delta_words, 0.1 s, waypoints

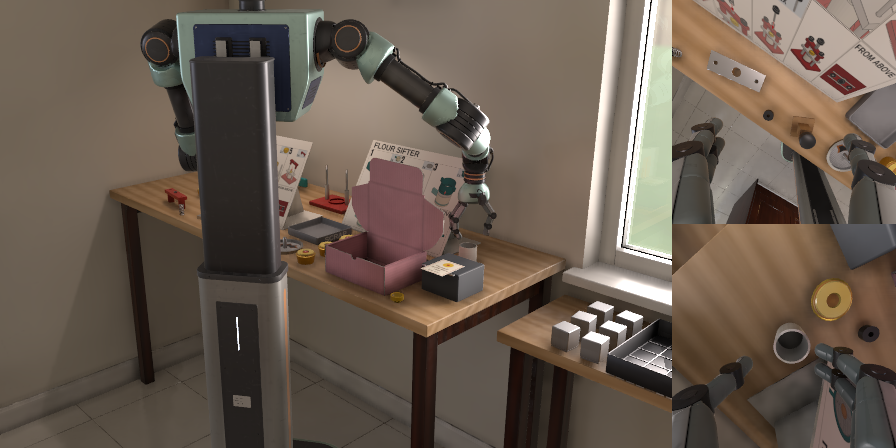R 378 707 1982, 0 100 0, -98 0 -20, 68, tips 0 -43 146, 12 41 147, -12 41 147. L -320 607 2282, 0 100 0, 98 0 -21, 126, tips 0 75 145, 12 -74 147, -12 -74 147. Base. Camera 796, 0 32 95, 100 1 0

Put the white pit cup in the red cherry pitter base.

R left 2 down 2 near 1 cw 5t500500500i500500500m500500500 L right 0 tipaway 0 B500500500
